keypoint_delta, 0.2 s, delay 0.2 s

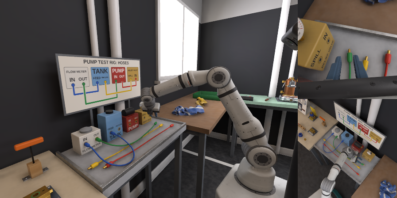R 26 308 941, 18 74 64, 96 1 -29, 26. Camera 391, 0 20 98, 100 2 0

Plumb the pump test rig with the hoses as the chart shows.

R502500506505501500504500498
